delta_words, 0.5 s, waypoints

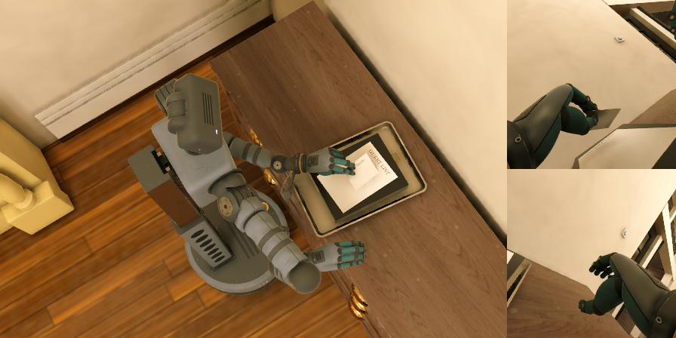R 74 1825 370, 78 62 12, 61 -79 10, 62, tips 14 9 124, 21 85 125, 4 86 126, -12 86 121, -27 87 110. L 82 1843 625, 91 41 -9, -40 91 4, 0, tips 15 -41 123, 24 -51 125, 6 -53 125, -10 -43 56, -22 -42 51. Camera 1963, -11 94 33, 99 12 0

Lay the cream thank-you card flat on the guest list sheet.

R right 0 open 1t500500500i500500500r500500500l499503498 L left 6 down 34 away 2 tipaway 1 tipleft 7t503491497i497508497m500506497r500500500l501501501
